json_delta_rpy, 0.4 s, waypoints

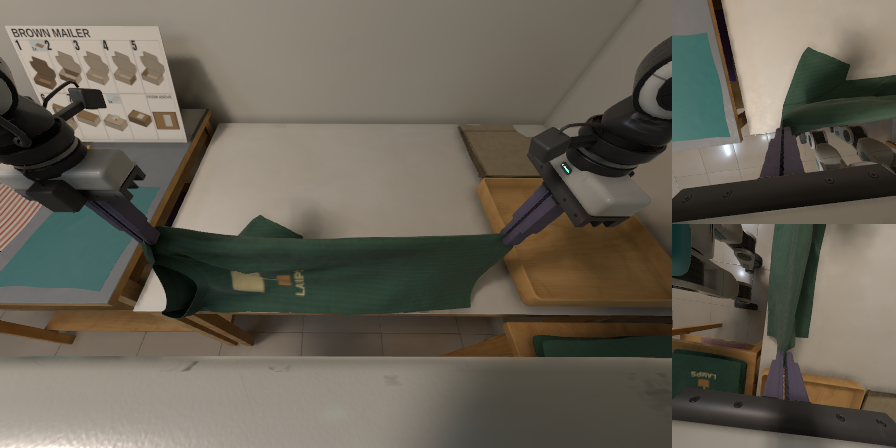R 361 -303 997, -2 0 -100, 100 0 -2, 4. L 360 326 996, -1 0 -100, 0 -100 0, 2. Base. Head 0 56. Camera 141 0 1357, 56 0 -83, 0 -100 0

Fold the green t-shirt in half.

{"right": {"position": {"x": 22.6, "y": 0.2, "z": -23.0}, "rotation": {"roll": -0.5, "pitch": 1.5, "yaw": 0.0}, "grip": 0.00}, "left": {"position": {"x": 22.0, "y": 0.0, "z": -22.7}, "rotation": {"roll": 0.0, "pitch": 1.5, "yaw": -0.1}, "grip": 0.00}, "head": {"pan": 0.1, "tilt": -0.1}}
